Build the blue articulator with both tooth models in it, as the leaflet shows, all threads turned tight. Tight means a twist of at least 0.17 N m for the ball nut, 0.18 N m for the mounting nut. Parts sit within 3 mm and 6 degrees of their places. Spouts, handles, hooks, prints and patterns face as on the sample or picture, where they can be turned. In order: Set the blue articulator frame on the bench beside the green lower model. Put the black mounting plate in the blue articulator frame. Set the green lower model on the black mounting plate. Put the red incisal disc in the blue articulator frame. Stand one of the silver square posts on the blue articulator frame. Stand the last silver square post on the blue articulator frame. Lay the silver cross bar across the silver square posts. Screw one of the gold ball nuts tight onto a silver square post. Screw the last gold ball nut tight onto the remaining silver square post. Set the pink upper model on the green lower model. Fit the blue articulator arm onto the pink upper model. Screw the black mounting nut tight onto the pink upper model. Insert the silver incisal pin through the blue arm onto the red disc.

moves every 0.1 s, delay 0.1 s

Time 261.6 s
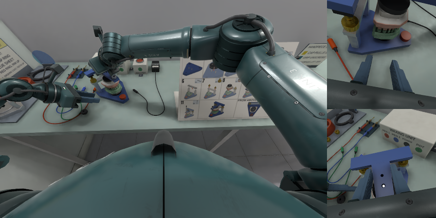C552 R433569359441562552566500575035e537526311 L423589337548570553574500432036e364537241 E500552

R500506499
R500503500
hold
hold
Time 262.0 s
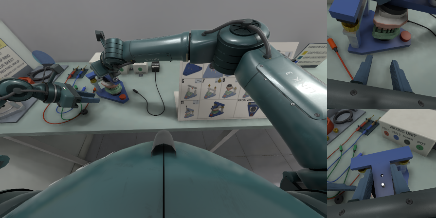C552 R433571359441561552566500575035e537527311 L423589337548570553574500432036e363537242 E500552

hold
R500500500500500500510
R500500500500500500509
hold
hold
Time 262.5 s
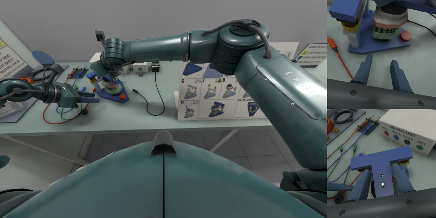C552 R433571359441561552566500575044e537527311 L423589337548570553574500432036e363537242 E500552

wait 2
R500496500 L499500499500501502506
R501490500 L498499498499503505500
R503481500e504485498 L497498497498505508500
R507473499e507480498 L495497497497507511500
